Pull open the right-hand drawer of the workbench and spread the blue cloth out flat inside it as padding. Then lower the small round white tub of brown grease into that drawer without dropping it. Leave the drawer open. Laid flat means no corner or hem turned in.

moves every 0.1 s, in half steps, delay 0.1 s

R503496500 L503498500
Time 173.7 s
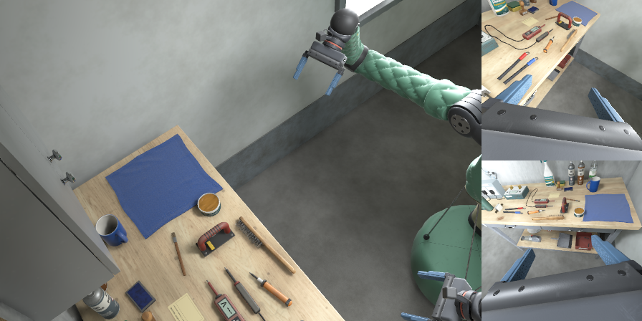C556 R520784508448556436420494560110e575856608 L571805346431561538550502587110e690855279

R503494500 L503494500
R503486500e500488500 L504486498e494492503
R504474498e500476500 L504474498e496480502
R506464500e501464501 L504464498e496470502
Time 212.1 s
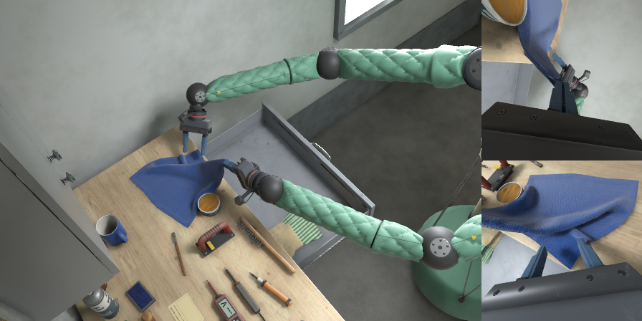C556 R411853500481574436404500528060e545819568 L445830471428524565482403516003e600811380

hold
hold
R504494501500502500496
R503496500500506500500
R503498497500510500500
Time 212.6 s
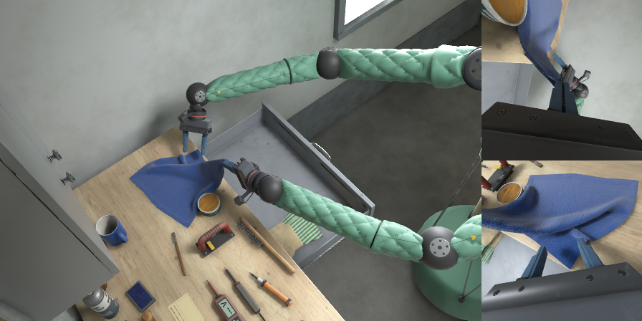C556 R411853500481574436404500529058e546819568 L445830471428524565482403516003e600811380

R501500496500518500500
R501502493500528500500
R500506494501534501500
R501506493500536503500
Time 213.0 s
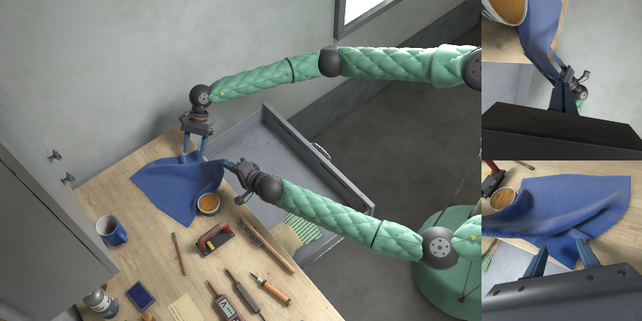C556 R410855499471574440410500543056e548819573 L445830471428524565482403516003e600811380

R501506493499536501500
R501506493499534501500
R501508493500528500500
R500510494500520500500
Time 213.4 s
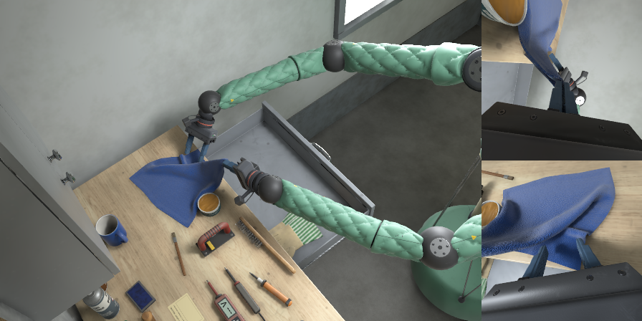C556 R410857497458574447421500562056e551818577 L445830471428524565482403516003e600811380

R501514496500512500500
R500516497
R501510499
R501504499
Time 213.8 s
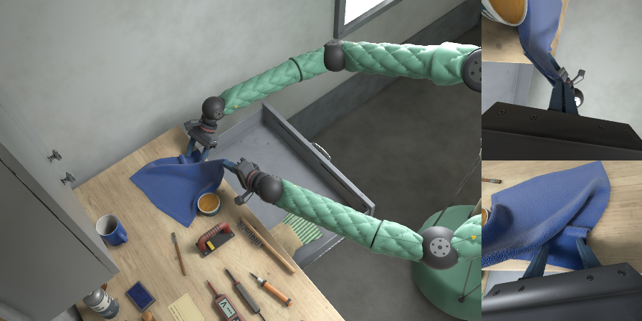C556 R409861496453574452428500569056e551819577 L445830471428524565482403516003e600811380

hold
hold
hold
R503498500500500500490
R503498500500500500490
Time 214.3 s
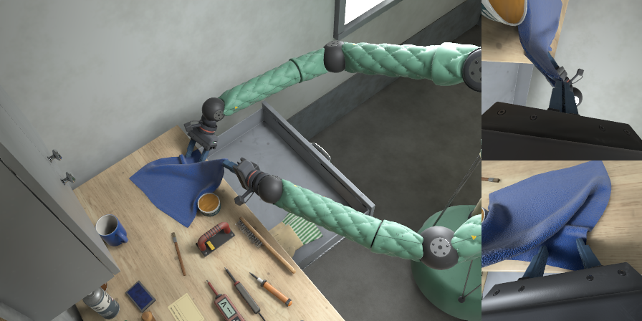C556 R409861496453574452428500569056e551819576 L445830471428524565482403516003e600811380

R504498498500500500490
R504498498500498500490
R504498498500496500490
R503498500500496500490
